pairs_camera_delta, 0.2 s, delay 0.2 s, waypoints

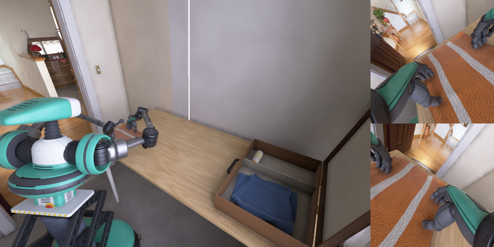R -430 54 1432, -10 91 41, -82 -31 48, 62, tips 15 8 124, 21 85 125, 4 85 125, -13 86 122, -28 88 109. L -537 130 1308, 10 77 63, 77 34 -54, 62, tips 15 -8 125, 21 -85 125, 4 -85 125, -13 -86 122, -27 -88 109. Base. Camera 785, -1 -86 -50

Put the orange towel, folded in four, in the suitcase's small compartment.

R: position x=+0 y=+4 z=+3 rotation rx=+0.1 ry=-0.4 rz=-0.2 grip=+1 thumb thumb_x=+0 thumb_y=+0 thumb_z=+0 index index_x=+0 index_y=-1 index_z=+0 middle middle_x=+0 middle_y=+0 middle_z=+0 ring ring_x=+0 ring_y=+0 ring_z=+0 little little_x=+0 little_y=+0 little_z=+0 | L: position x=+0 y=+5 z=+3 rotation rx=-0.1 ry=+0.0 rz=+0.0 grip=+1 thumb thumb_x=+1 thumb_y=+1 thumb_z=+0 index index_x=+0 index_y=+0 index_z=+0 middle middle_x=+0 middle_y=+0 middle_z=+0 ring ring_x=+0 ring_y=+1 ring_z=+0 little little_x=+0 little_y=+1 little_z=+0 | base forward=+0 left=+0 turn_left=+0.0
